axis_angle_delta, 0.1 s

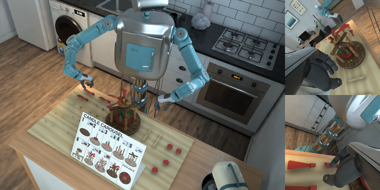R 303 -317 1035, 0 0 -100, -58 82 0, 14, tips 14 26 124, 15 67 125, 7 43 74. L 478 237 1180, 0 0 -100, -10 100 0, 21, tips 16 -29 125, 24 -64 125, 7 -65 126. Base. Camera 1481 278 2264, -70 -12 -70, -24 97 8

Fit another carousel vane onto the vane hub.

right position: -1.8 0.4 -3.0; rotation: 0.00 -0.01 1.00 16.0; gripper: 1.3; thumb: 0.0 0.0 0.0; index: 0.0 0.0 0.0
left position: 0.0 0.0 0.0; gripper: 2.0; thumb: 0.0 0.1 0.0; index: 0.0 0.0 0.0; middle: 0.0 0.0 0.0
base: 0.0 0.0 0.0
